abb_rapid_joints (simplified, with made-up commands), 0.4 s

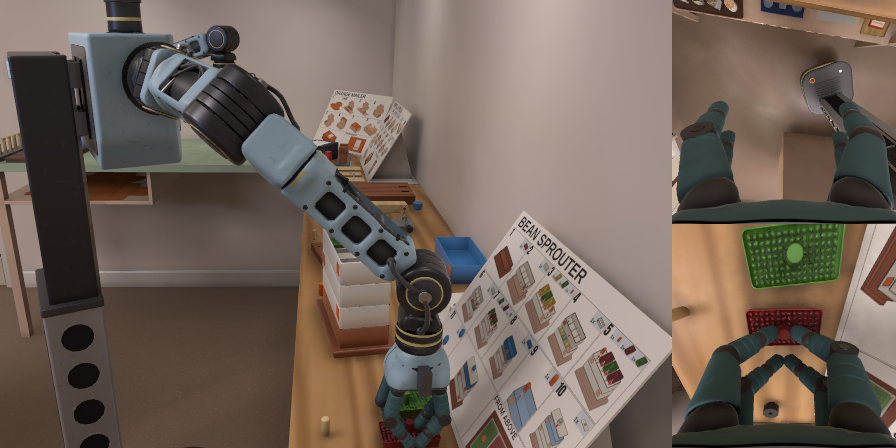R joints 68 93 -115 68 112 -48 -9, 259 -662 32, 0 0 -100, 91 -41 0, 11, tips 19 -13 131, 19 14 131, -19 7 131, -19 -8 131. L joints 34 80 -19 133 94 -107 118, 343 308 302, 0 0 -100, -34 -94 0, 112, tips 19 66 131, 19 -66 131, -19 -66 131, -19 66 131. Torso joints 826. Base. Camera -144 -1157 543, 46 82 -32, 87 -49 1
T_ROB_R: MoveAbsJ [68.4,92.7,-115.0,68.4,112.3,-47.9,-8.7], v10, fine, tool0;
T_ROB_R: g_MoveTo 10.6;
T_ROB_R: Set_thumb [18.7,-12.9,131.1];
T_ROB_R: Set_index [18.6,13.8,131.2];
T_ROB_R: Set_middle [-18.6,7.1,131.4];
T_ROB_R: Set_ring [-18.6,-7.5,131.3];
T_ROB_L: MoveAbsJ [33.8,79.8,-18.6,132.6,94.0,-107.1,117.9], v10, fine, tool0;
T_ROB_L: g_MoveTo 111.7;
T_ROB_L: Set_thumb [18.6,66.1,131.0];
T_ROB_L: Set_index [18.6,-66.1,131.0];
T_ROB_L: Set_middle [-18.6,-66.1,131.0];
T_ROB_L: Set_ring [-18.6,66.1,131.0];
Set_torso [825.7];
Set_base [0.0,0.0,0.0];

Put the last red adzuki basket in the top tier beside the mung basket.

T_ROB_R: MoveAbsJ [69.9,96.2,-111.8,71.8,108.0,-51.5,-6.8], v40, fine, tool0;
T_ROB_R: g_MoveTo 0.0;
T_ROB_R: Set_thumb [18.7,-3.7,128.0];
T_ROB_R: Set_index [18.6,0.8,126.1];
T_ROB_R: Set_middle [-18.6,-3.0,125.9];
T_ROB_R: Set_ring [-18.6,2.7,125.8];
T_ROB_L: MoveAbsJ [33.6,80.0,-18.5,132.7,94.1,-106.9,117.8], v10, fine, tool0;
T_ROB_L: Set_index [18.6,-66.2,131.0];
T_ROB_L: Set_middle [-18.6,-66.2,131.0];
Set_base [0.1,0.2,0.0];
